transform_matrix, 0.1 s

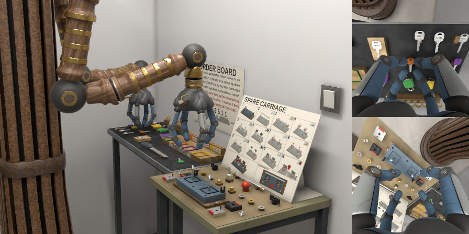R 373 -304 185, 0 0 -100, 10 100 0, 78, tips 0 -49 179, 49 0 179, 0 48 179, -48 0 179. L 518 454 57, 0 0 -100, -70 71 0, 31, tips 0 26 177, 24 0 177, 0 -25 177, -25 0 177. Base. Camera -354 -1538 598, 46 86 -23, 88 -47 0
right matrix: -0.995 0.098 0.001 0.373 0.098 0.995 0.000 -0.304 -0.001 0.000 -1.000 0.185; gripper: 0.078; thumb: 0.000 -0.049 0.179; index: 0.049 0.000 0.179; middle: 0.000 0.048 0.179; ring: -0.048 0.000 0.179
left matrix: -0.712 -0.702 0.001 0.518 -0.702 0.712 0.001 0.454 -0.001 0.000 -1.000 0.057; gripper: 0.031; thumb: 0.000 0.026 0.177; index: 0.024 0.000 0.177; middle: 0.000 -0.025 0.177; ring: -0.025 0.000 0.177
base: 0.000 0.000 0.000

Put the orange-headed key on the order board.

right matrix: -0.995 0.098 0.000 0.373 0.098 0.995 0.000 -0.304 0.000 0.000 -1.000 0.185; middle: 0.000 0.049 0.179
left matrix: -0.711 -0.703 0.003 0.519 -0.703 0.711 0.002 0.454 -0.004 0.000 -1.000 0.038; gripper: 0.035; thumb: 0.000 0.028 0.179; index: 0.028 0.000 0.179; middle: 0.000 -0.028 0.179; ring: -0.027 0.000 0.179
